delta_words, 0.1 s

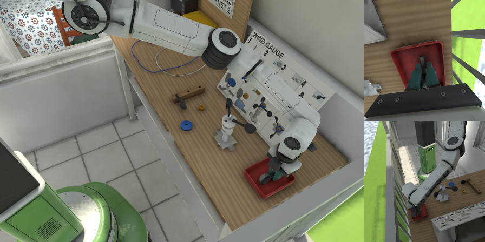R 326 806 426, 0 100 0, 46 0 -89, 15. Base. Camera 842, 0 77 64, 100 0 0

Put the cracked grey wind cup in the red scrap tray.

R right 0 open 11 B500500500
